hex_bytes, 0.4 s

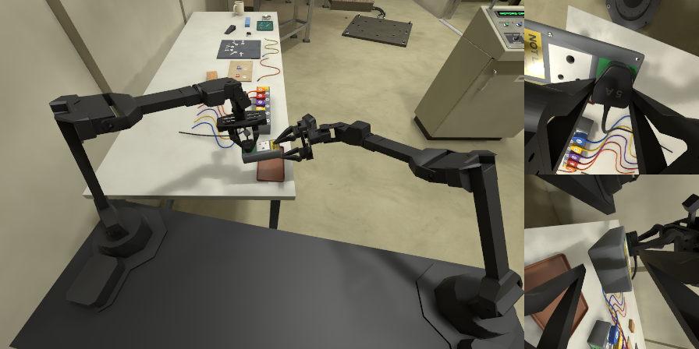R 58 532 534, -95 31 -8, -31 -95 1, 66. L -48 518 546, 15 99 0, -99 15 -7, 39. Camera 1500, 0 78 62, 100 0 0

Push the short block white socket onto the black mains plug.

8127F690F7F9803803000800800800800800800901
